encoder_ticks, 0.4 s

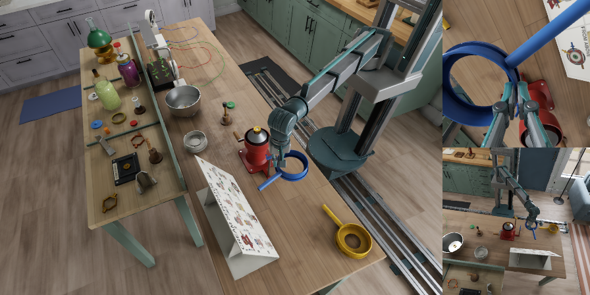R joints -28 99 213 213 0 -100 -40, 820 414 235, -1 0 -100, 93 -37 -1, 4. Torso joints 629. Camera 1167 917 1071, -16 -62 -77, -93 36 -9
1727,3178,213,213,2051,916,1591,4,629

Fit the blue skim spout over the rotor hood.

1765,3205,206,207,2049,891,1335,0,629
